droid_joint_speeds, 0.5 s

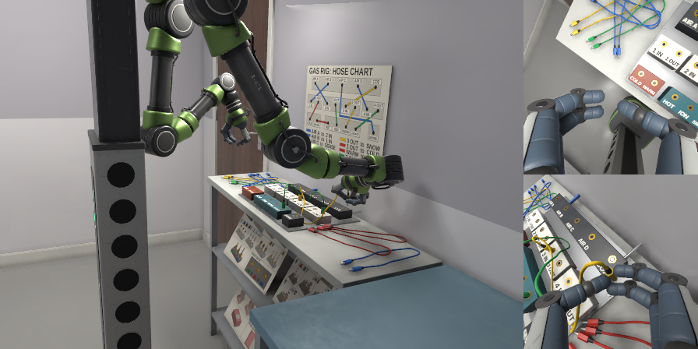R joints 3 24 59 61 -107 25, 604 -62 931, 27 65 -71, 81 -55 -20, 0, tips 0 -8 129, 12 12 132, -12 1 127. L joints 25 -15 141 27 -109 100, 355 338 1060, 11 33 -94, 49 -84 -24, 16, tips 0 17 129, 12 -16 131, -12 -16 131. Torso joints 744. Base. Camera -215 -1118 1334, 41 88 -24, 91 -42 3

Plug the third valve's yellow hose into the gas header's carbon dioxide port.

[-0.13, 0.13, -0.25, 0.01, 0.17, -0.05, 1.00, 0.000, -0.002, 0.000, 0.000, -0.002, -0.003, 0.000, 0.000, 0.000, 0.00, 0.00, 0.00, 0.00, 0.00, 0.00, 0.88, 0.000, 0.000, 0.000, 0.000, 0.000, 0.000, 0.000, 0.000, 0.000, 0.000, 0.000, 0.000, 0.000]
